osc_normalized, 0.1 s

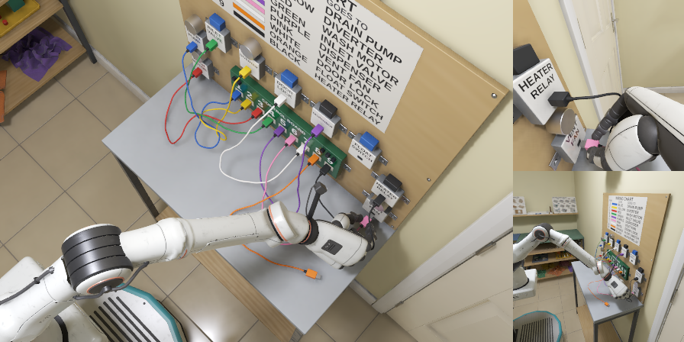R 821 -373 69, 71 3 -70, -3 -100 -7, 3, tips 20 48 177, 23 82 179, 9 64 89, -14 61 79, -31 60 72. Base. Camera 362 -459 1368, 27 27 -92, 69 -72 -1

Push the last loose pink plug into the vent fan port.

[0.014, 0.000, 0.000, 0.000, 0.000, 0.000, 1.00, 0.003, 0.016, -0.006, 0.004, -0.016, -0.006, 0.000, 0.000, 0.000, 0.000, 0.000, 0.000, 0.000, 0.000, 0.000, 0.000, 0.000, 0.000]
